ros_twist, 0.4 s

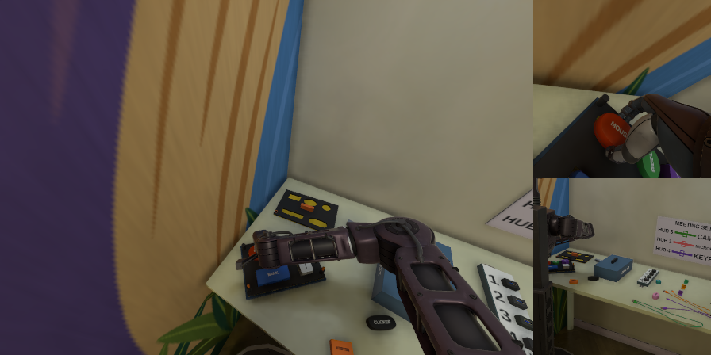R 410 129 815, 0 0 -100, 87 49 0, 44, tips 12 12 104, 20 68 105, 6 68 105, -9 36 47, -18 35 43. Base. Camera 132 23 1395, 73 21 -65, 28 -96 0

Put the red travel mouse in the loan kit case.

twist: {linear: {x: 0.000, y: 0.000, z: 0.000}, angular: {x: 0.00, y: 0.00, z: 0.00}}
gripper: {position: 0.057}
thumb: {thumb_x: -0.002, thumb_y: -0.047, thumb_z: 0.004}
index: {index_x: 0.001, index_y: 0.028, index_z: 0.001}
middle: {middle_x: 0.000, middle_y: 0.028, middle_z: 0.002}
ring: {ring_x: 0.000, ring_y: 0.000, ring_z: 0.003}
little: {little_x: 0.000, little_y: 0.000, little_z: 0.000}
cmd_vel: {linear: {x: 0.000, y: 0.000}, angular: {z: 0.000}}
